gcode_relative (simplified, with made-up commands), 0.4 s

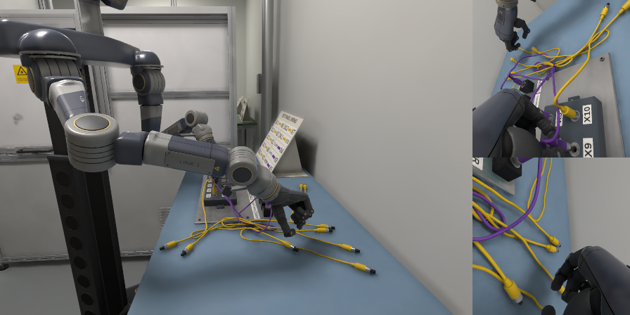R 712 -175 52, 45 -20 -87, 41 91 0, 10, tips 17 29 106, 18 65 108, 6 44 74, -10 40 66, -21 39 60. L 403 79 84, 8 7 -99, -74 67 -2, 0, tips 15 -36 125, 16 -58 126, 7 -45 63, -10 -42 56, -22 -42 51. Base. Camera 715 -768 405, -25 93 -26, 97 26 -1

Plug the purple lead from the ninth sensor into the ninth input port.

T1 G91 G1 X0.0 Y0.0 Z0.0 A0.0 B0.0 C0.0 S10.0
T2 G91 G1 X-1.5 Y0.0 Z-5.0 A-1.2 B-0.6 C0.0 S0.0
